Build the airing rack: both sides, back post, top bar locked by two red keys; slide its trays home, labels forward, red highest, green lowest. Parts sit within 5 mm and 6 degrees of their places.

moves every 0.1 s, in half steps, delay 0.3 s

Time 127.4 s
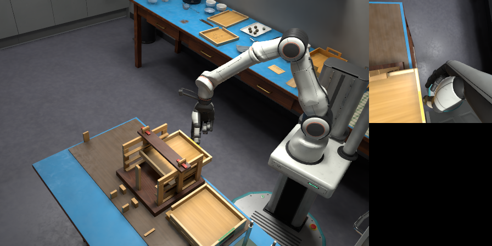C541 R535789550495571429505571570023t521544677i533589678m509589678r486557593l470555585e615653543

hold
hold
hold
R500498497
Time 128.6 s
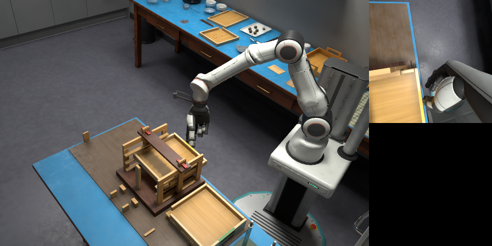C541 R530789545495571429505571570024t521544677i533589678m509589678r486557593l470555585e613655542

R494498491499500502500
R493500492
R493500492
R492498491t501499500
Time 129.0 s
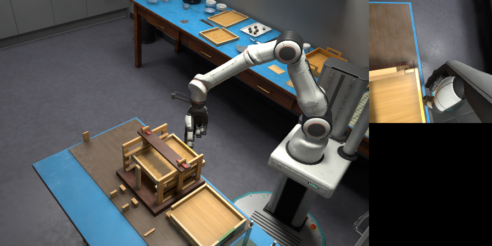C541 R528789544495570429504571570023t521544677i533589678m509589678r486557593l470555585e612655541

R492498491
R493498492
R494500491
R494500491
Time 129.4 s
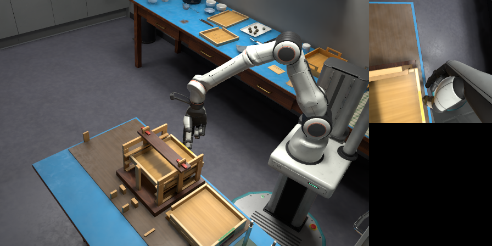C541 R526789542495570429504571570023t521544676i533589678m509589678r486557593l470555585e610656541

R493498492
R492498491
R492498491
R493498492
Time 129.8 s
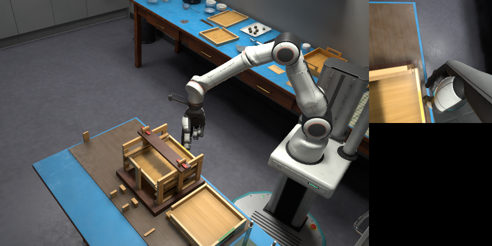C541 R524789541495570429504571570024t521544676i533589678m509589678r486557593l470555585e609656540

R496498495
hold
hold
R517496510500502500500t501498501i500501500m500501500
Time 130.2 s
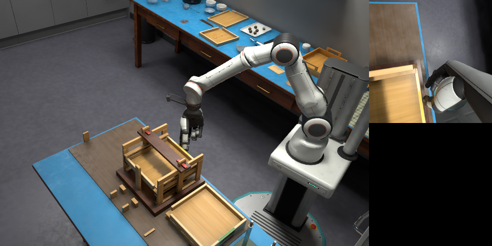C541 R523789539495570429504571570024t521544676i533589678m509589678r486557593l470555585e608657540

R537494518503504500500t500499500
R563488502507514498500
R586486479511524496500
R592488454515526494500
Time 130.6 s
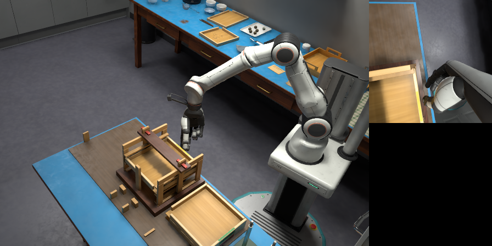C541 R526788541493571430505571570026t522542677i533590678m509590678r486557593l470555585e611655540

R594490435513526492500
R584494421512524491500
R579496414512524491500
R570496410510522493500
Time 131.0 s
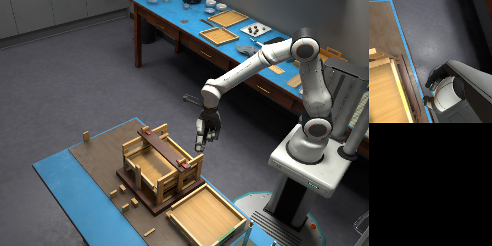C541 R544786533483577438522564574026t522543676i533590678m509590678r486557593l470555585e627646532

R566496405510522493500
R561498398509522492500
R555498396509520492500
R547500398509520492500
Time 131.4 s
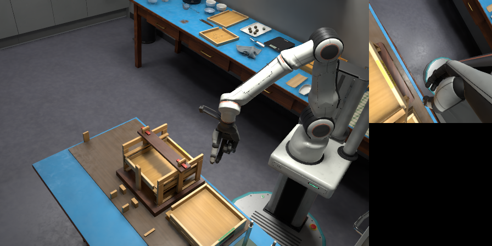C541 R560786515476583450538556574026t522543676i533590678m509590678r486557593l470555585e641642525

R541500391508520493500
R535502389508520493500
R530506390508522493500
R519510394506522492500
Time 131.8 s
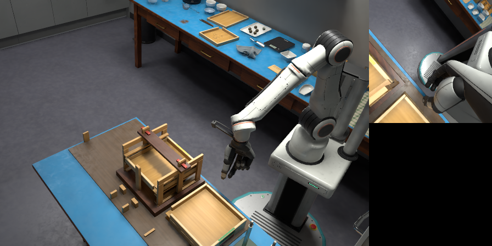C541 R570786492472588461553548570026t522543676i533590678m509590678r486557593l470555585e643642520

R510516403506520492500
R502522427505514494500
R498526456501508496500
R499518482497504498500
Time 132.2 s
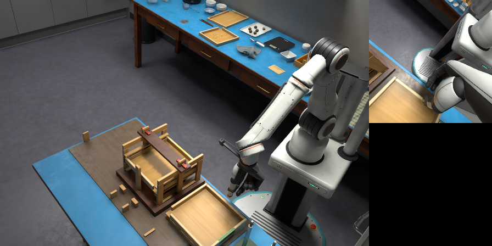C541 R575788471470592474566540563026t522543676i533590678m509590678r486557593l470555585e635646508

hold
hold
hold
R500510500
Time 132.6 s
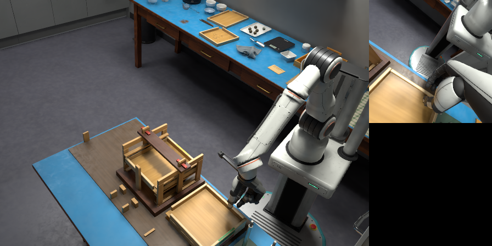C541 R575792465471593476570538561026t522543676i533590678m509590678r486557593l470555585e630648503

R500524500
R499530502
R499530502
R500522500
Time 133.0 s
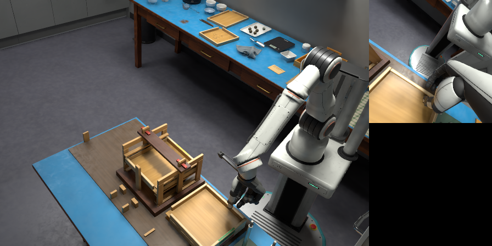C541 R575795464471592475570538561026t522543676i533590678m509590678r486557593l470555585e629649502

R502516501
hold
hold
hold
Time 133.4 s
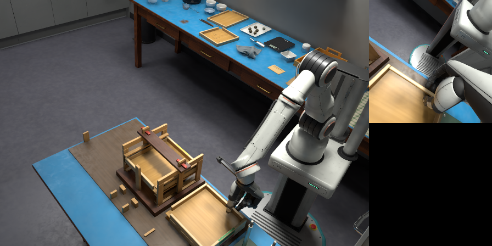C541 R575800464471592475570538561026t522543676i533590678m509590678r486557593l470555585e626651499

Rt500505500i500495500m500495500
hold
Ri500495500m500495500
Rt499504500i500495500m500495500
Rt499504500i500495500m500495500
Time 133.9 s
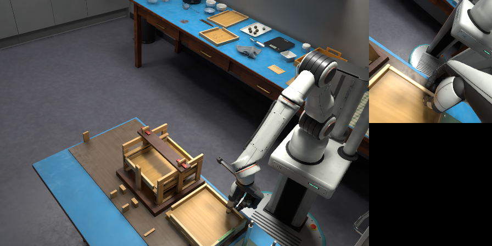C541 R575801465471592475570538561021t522545677i533587678m509587678r486557593l470555585e626651499

Rt500504500i500494500m500495500
Rt501506498i500497498m500497498
Rt502520493i498491496m499492495r500501497l500501497
Rt504534486i497485493m499486492r500500496l501501496
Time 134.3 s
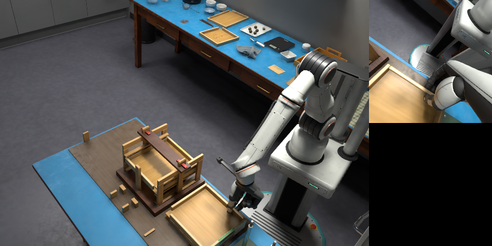C541 R575800465471592475570538561012t521549677i534582679m509582678r486557593l470555585e626651499

Rt504536484i496483493m499484492r500500496
Rt504535485i497483493m499483492r500500496l501501496
Ri497482493r499500496
Rr499500496l501501497
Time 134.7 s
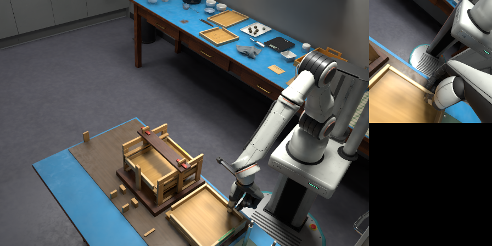C541 R575801465471593475570538561007t521552676i534580677m509581677r486557590l470556581e625651499

Rr500501496l500501497
hold
Rr500501497l502496500
Rl502497501
